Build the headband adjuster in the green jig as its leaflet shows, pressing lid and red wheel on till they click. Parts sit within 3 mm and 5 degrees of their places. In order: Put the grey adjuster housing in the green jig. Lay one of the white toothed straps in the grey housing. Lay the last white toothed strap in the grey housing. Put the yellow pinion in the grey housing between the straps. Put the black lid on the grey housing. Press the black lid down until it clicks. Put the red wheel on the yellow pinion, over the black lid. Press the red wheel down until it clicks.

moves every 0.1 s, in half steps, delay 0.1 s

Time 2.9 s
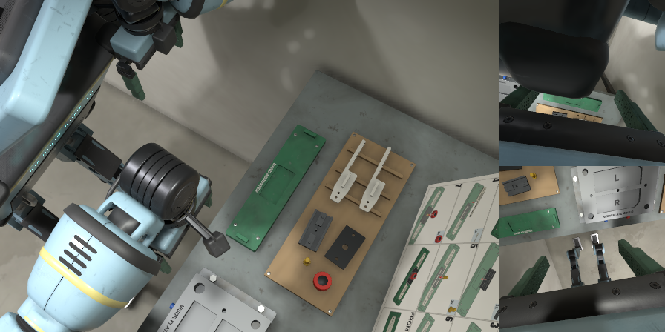C566 R470700310499600500452499413110e420657253 L455692381500600499548501588110e508674424

hold
B500498500
B500493500
B500487500
B500481500
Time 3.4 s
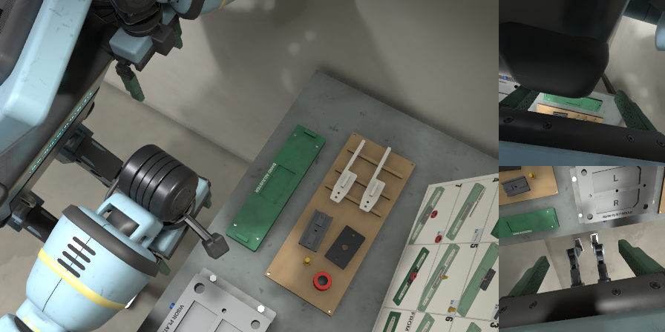C566 R469700309499600499452499413110e420657252 L454692380499600499548501588110e508674423

B500475500
B500471500
B500468500
B500466500
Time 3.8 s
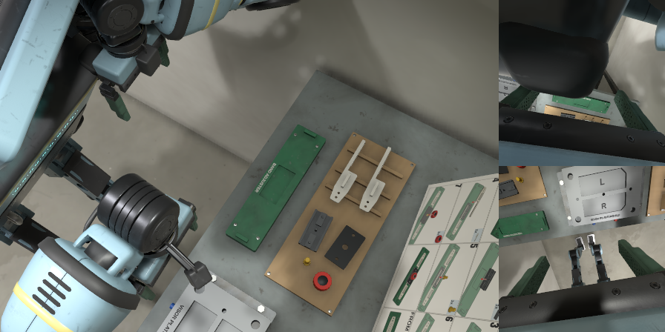C566 R464700298499600500452499413110e415657243 L449692370500600499548501588110e503674414

B500465500
B500467500
B500470500
B500473500
